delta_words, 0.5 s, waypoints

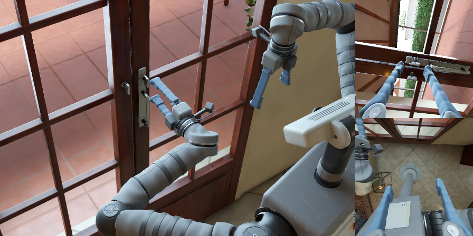R 311 1062 1084, 0 100 0, 70 0 72, 124. L -18 1164 1177, -56 0 83, 0 100 0, 60. Camera 2353, 3 74 68, 100 -4 0

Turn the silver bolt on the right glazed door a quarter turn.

R right 0 L left 27 down 2 away 39
